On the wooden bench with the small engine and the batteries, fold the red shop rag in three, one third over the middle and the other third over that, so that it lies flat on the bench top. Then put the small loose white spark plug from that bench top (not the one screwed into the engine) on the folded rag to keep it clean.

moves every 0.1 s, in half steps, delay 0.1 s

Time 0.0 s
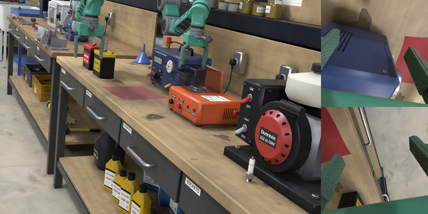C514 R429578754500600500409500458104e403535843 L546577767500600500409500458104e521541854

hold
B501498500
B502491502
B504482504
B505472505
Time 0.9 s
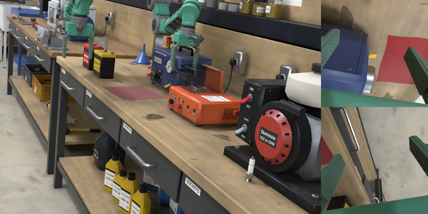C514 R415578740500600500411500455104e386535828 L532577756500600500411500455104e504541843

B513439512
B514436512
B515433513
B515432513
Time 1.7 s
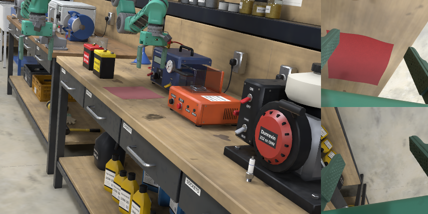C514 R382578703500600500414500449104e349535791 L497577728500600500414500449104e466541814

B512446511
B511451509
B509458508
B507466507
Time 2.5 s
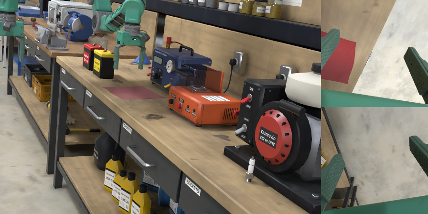C514 R363578679500600500416500445104e324535764 L477577709500600500416500445104e439541792

B502498509
B504494516
B505491523
B506488531
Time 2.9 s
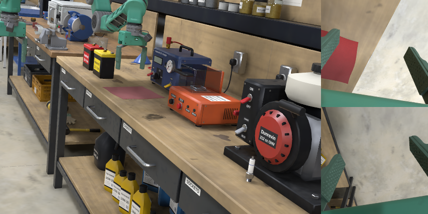C514 R366578678500600500418500442104e324535761 L479577711500600500418500442104e439541792

B508486538
B510484544
B511482551
B512480557
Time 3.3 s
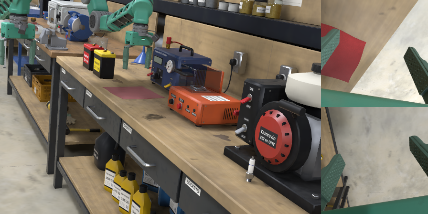C514 R378578671500600500426500433104e326535750 L486577718500600500426500433104e436541794

B513478562
B514477566
B516476571
B517474574
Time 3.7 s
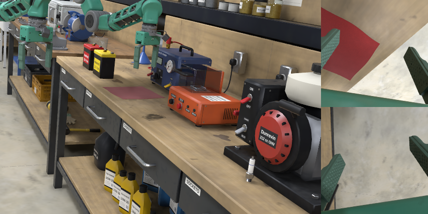C514 R397578664500600500440500420104e331535732 L494577731500600500440500420104e432541796

B517473578
B518472580
B518472582
B519471584
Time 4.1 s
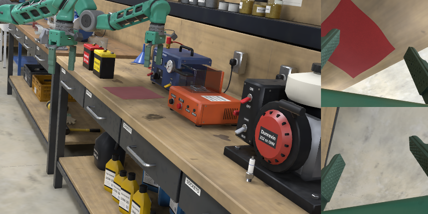C514 R423578661500600500461500408104e343535712 L502577749500600500461500408104e426541797

B519471585
B519471583
B519471583
B518472582
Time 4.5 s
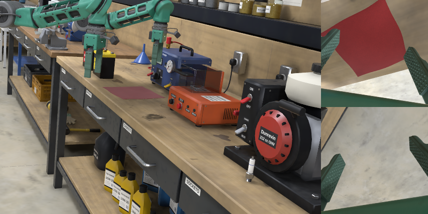C514 R451578664500600500485500401104e360535693 L505577769500600500485500401104e419541796

B518473580
B517474578
B516474574
B515476569
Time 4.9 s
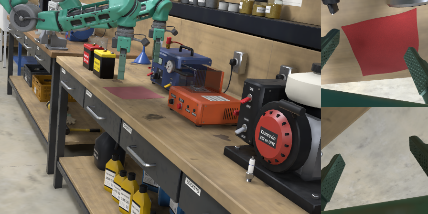C514 R476578674500600500509500400104e381535680 L503577788500600500509500400104e413541794

B514477565
B513479559
B512481554
B511483549
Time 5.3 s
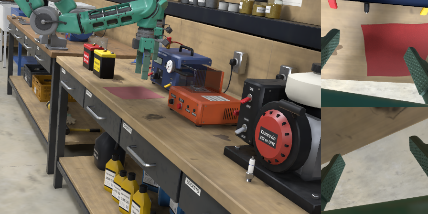C514 R495578686500600500530500404104e403535672 L498577804500600500530500404104e408541791

B509485543
B507488536
B506490529
B504492522
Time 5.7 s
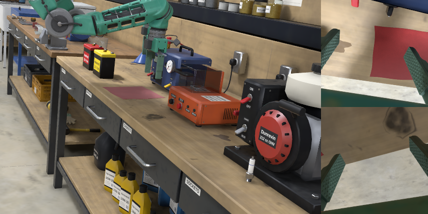C514 R503578694500600500539500408104e413535671 L494577812500600500539500408104e406541789

B503495514
B501498506
hold
hold
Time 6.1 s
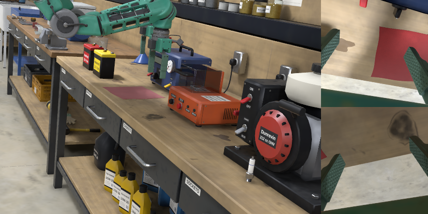C514 R506578697500600500543500410104e417535670 L492577814500600500543500410104e405541788

hold
hold
R502510527500484500492 L498508494500510500492
R503520558500466500478 L496516489500522500478
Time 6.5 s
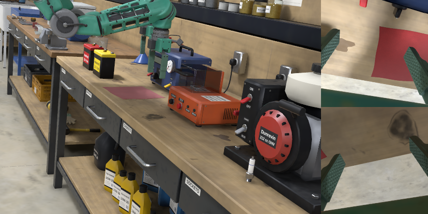C514 R506578697500600500543500410104e417535670 L492577814500600500542500409104e405541789

R506530586500448500500 L495524483500534500500
R508534602500440500465 L494526481500540500465
R508538608500434500500 L494530481500544500500
R508538613502432499460 L494530481500546500460
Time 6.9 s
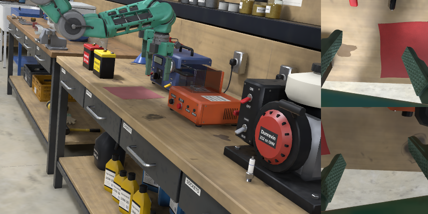C514 R507584715500600499572500431096e422536673 L491582811500600500520500402091e403542787

R507540611502432499462 L494532481500546500468
R509540610502432499463 L495536483500546500469
R512542607502440499500 L497542482500540500500
R515546602502454499500 L497550482500530500500
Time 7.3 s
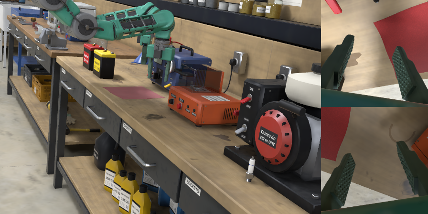C514 R508592736500600499596500471061e431536681 L490589807500600500488500401056e400544785

R520552599502474499500 L498562480498516501500
R522554592 L501568483
R521546575 L502562487
R517536555 L501550491
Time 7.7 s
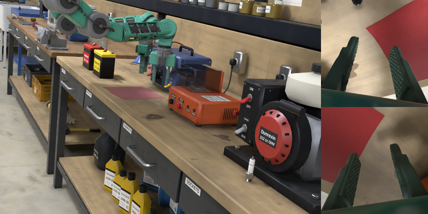C514 R512604757499600500599500487047e442535694 L490602803499600500478500402047e398546784

R509520531 L501530496
hold
hold
hold
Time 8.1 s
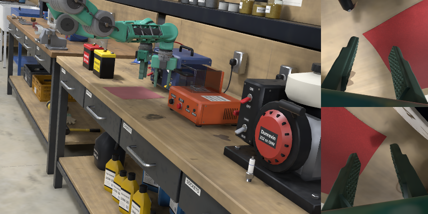C514 R514606761500600500599500486047e444534697 L490606803500600500478500402047e398546784

hold
R503516503 L501516502502502499500
R506534506 L499534504
R507552508498502501500 L497552505500504500500
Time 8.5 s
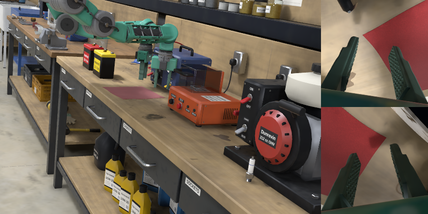C514 R514609761500600500599500486047e445534698 L490609803500600500477500403047e398547783

R507558508 L500556506
R506552506 L501550504
R503540503 L500538500
R502522499 L500522500
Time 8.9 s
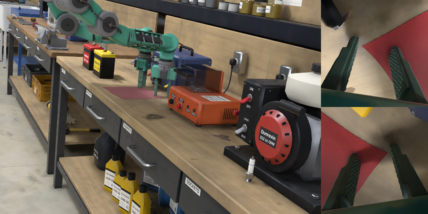C514 R516617763500600500599500485046e448534700 L491617804500600500476500403047e398547784

hold
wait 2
R493520492
R493518492 L489518499
R493518492499502496495 L489516499504500499495
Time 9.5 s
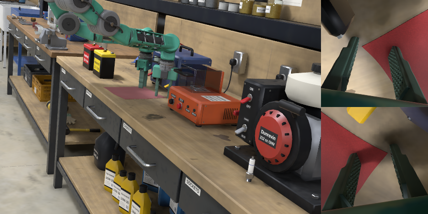C514 R516618764499600500599501485046e449533701 L491618804500600498476499403046e399546784

R491516492
R489516493499500496489 L488516495504500501489
R487518493 L487518493
R486518494497500499485 L489518491503500501485
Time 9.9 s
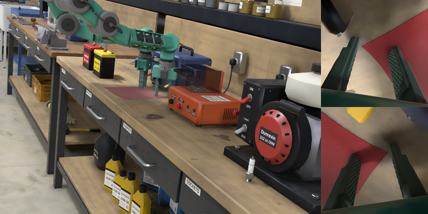C514 R516618764500600501599500485041e447534700 L491618803501600499476499403041e398547784

R487518493 L490518495
R490516495499500498493 L490516495503500501493
R488518495 L489518493
R490518495499500498493 L489518493503500501491
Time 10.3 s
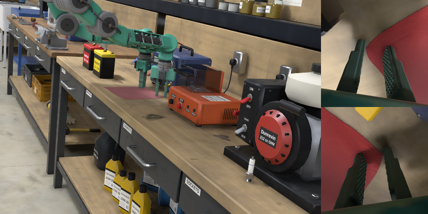C514 R514619764500600501599500485022e446535700 L491619802501600499476499403023e398547783

R488518495 L489518493
R487518493497500499494 L487520493503500501493
R487520493 L487520493
R487520493498500501494 L487520493503500501494
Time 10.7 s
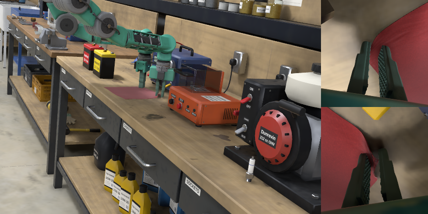C514 R512619764500600500599500485011e446535700 L491619800501600500476500403011e397547783

R487520493498500501494 L487520493501500502495
R486520494 L487520491
R483520493 L486520490
R479522494 L486520488501500502495
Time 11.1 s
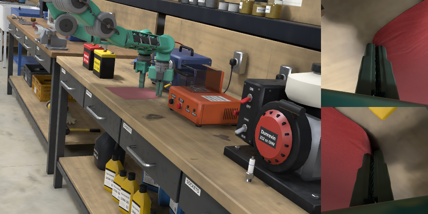C514 R512619764500600500599500485003e445535700 L490619799501600500476500403002e397547782

hold
hold
hold
hold
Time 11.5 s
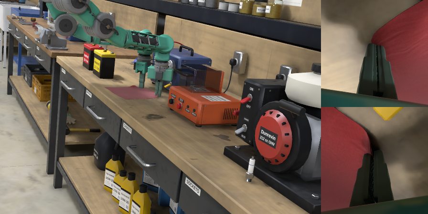C514 R511619765501600500599499485002e444536699 L490620799501600501476501403000e396548782

L490494495499500503514
L486482494499500503540
L487464506501500502540
L491452518501498502540
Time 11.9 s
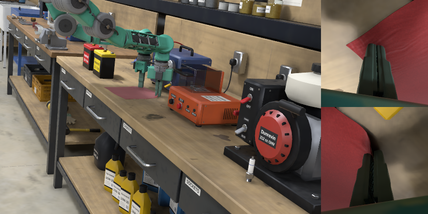C514 R511619765501600500599499485002e444536699 L489618798500600500476500403000e396548782

L494454523500498500540
L493466519498500501533
L492484509
L495494504
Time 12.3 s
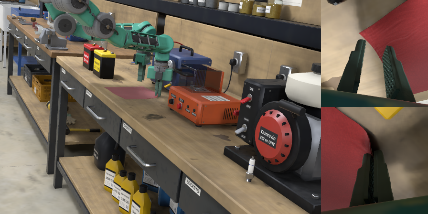C514 R511619765501600500599499485002e444536699 L488610802500600500477500403032e395548783

L496500499501500502500
hold
L497502499
hold
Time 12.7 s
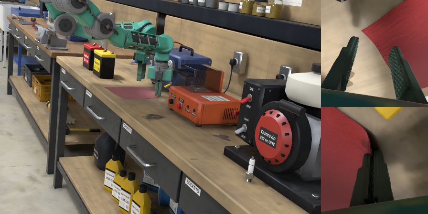C514 R511619765501600500599499485002e444536699 L488609802499600500476500403047e396547783

L498508501
L503520501
L505534503
L506544505
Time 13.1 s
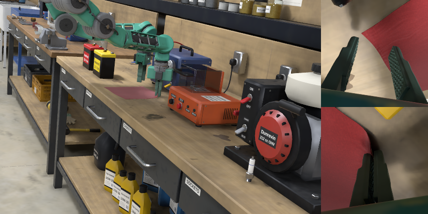C514 R511619765501600500599499485002e444536699 L489612803499600500476500403047e397547783

L503544503499498498500
L501536502
L497524499
hold
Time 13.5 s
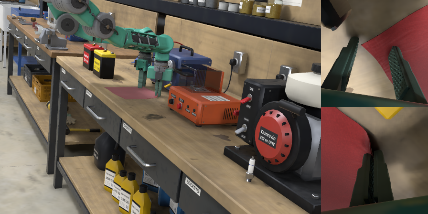C514 R511619765501600500599499485002e444536699 L491617803500600499477499403047e398547784

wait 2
L491516499
L491518499503500501495
hold
L489518497503500501489
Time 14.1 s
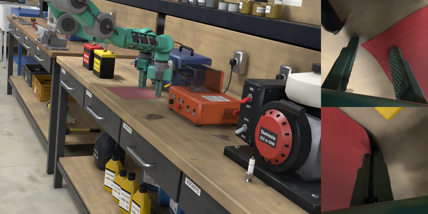C514 R511619765501600500599499485002e444536699 L491618803500600499477499403046e398546784

L487518493
L487518493504500499486
L488518495
L488518495503500501494
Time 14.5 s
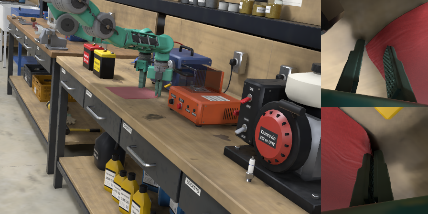C514 R511619765501600500599499485002e444536699 L491618802501600499477499403029e397547783

L487520491
L487518493503500501492
L487520491
L487520491503500501494
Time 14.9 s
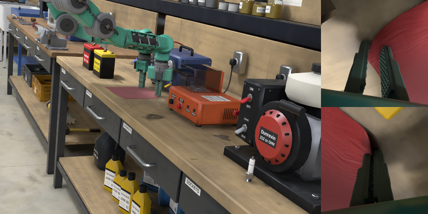C514 R511619765501600500599499485002e444536699 L490619801501600499477500403016e397547783

L487520491
L487518491501500502494
L486520490501500502494
L487520491
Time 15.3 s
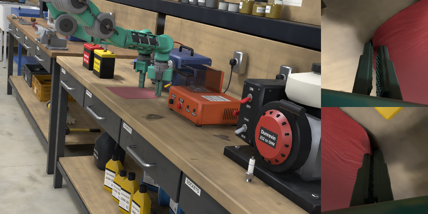C514 R511619765501600500599499485003e444536699 L490619799500600499477500403005e397547783

L486520490
L485520486
L483520486
hold
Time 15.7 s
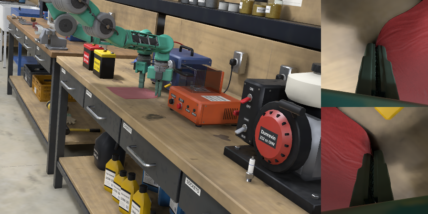C514 R511619765501600500599499485003e444536699 L490619798501600500477501403002e396548782

L485520492499500503495
hold
hold
hold
hold
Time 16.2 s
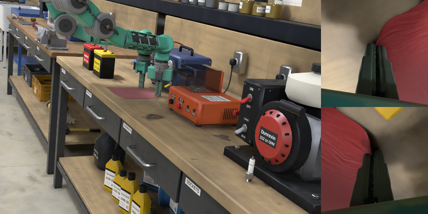C514 R511619765501600500599499485002e444536699 L490619798501600500477500403002e396548782

hold
R482508489499490503500 L480508489501512502500
R476494484499482503500 L475492487501524502500
R472474484500472500500 L472472485501536502500
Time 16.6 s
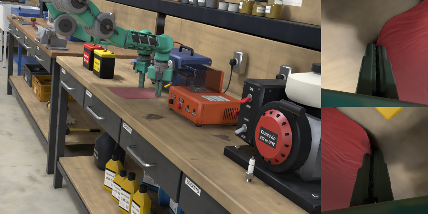C514 R510619764500600500599500487003e444536699 L490619798501600500475500403002e396548782

R477454488500466500500 L480454489501544502500
R482450489500462500500 L482452491501548502500
R479462486498458501500 L477464486501550502500
R471476482498454501500 L472474484501550502500
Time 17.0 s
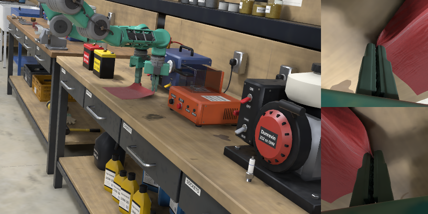C514 R506612762500600500600500508003e439537695 L485612795500600500449500414002e391549781

R471480482500452500500 L470482484501548502500
R473484481501452502500 L472484485500548500500
R474488483500454500500 L472488484498548501500
R476490484500460500500 L477490486500542500500
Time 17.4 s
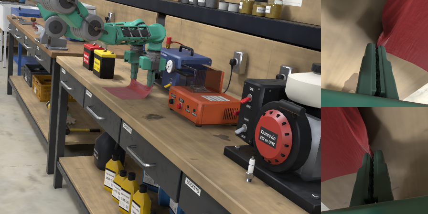C514 R499607757500600500590500543003e433538689 L479607792500600501421500439002e384551779

R481494487498468501500 L482492491500532500500
R491496492498482501500 L490496495500518500500
L496498499
R501498502500498500500
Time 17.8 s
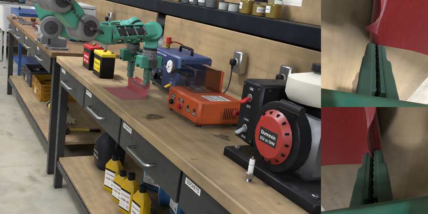C514 R496606755500600499581501559003e431538687 L475606790500600501411500455002e382551779

hold
R500500500
hold
hold
R496504495500490500500 L496504495500512500500
